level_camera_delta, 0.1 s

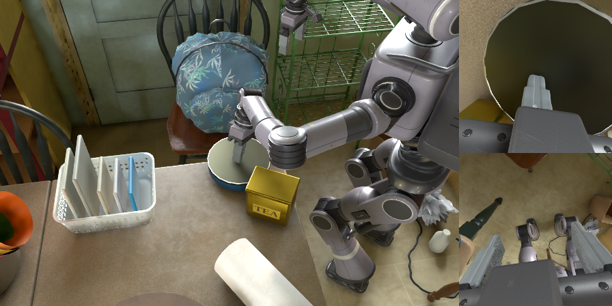R 204 831 1217, 0 100 0, 59 0 80, 94. L 19 1012 863, -18 94 -28, 50 33 80, 0. Camera 1823, 0 75 66, 100 1 0

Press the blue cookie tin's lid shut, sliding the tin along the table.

R499501500500500500500 L469505481500500500500
